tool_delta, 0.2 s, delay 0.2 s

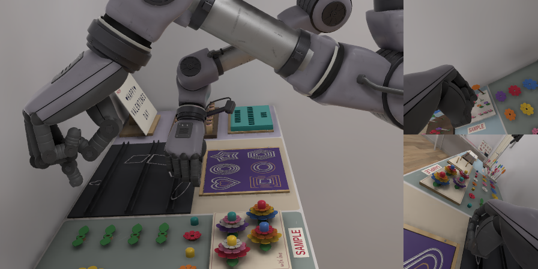R -45 470 1146, 0 100 0, -23 0 -97, 0, tips 15 40 109, 21 50 110, 5 43 68, -11 41 61, -27 39 55. L -149 217 575, 0 100 0, 99 0 12, 0, tips 21 -44 80, 20 -47 125, 5 -44 74, -11 -40 66, -27 -37 59. Base. Camera 500, -2 30 95, 100 7 0

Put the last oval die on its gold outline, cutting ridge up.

R489502499500500500500t500502500i500497498m500500500r500500500l500500500 L500500500t500500500i500500500m500500500r500500500l500500500 B500500500
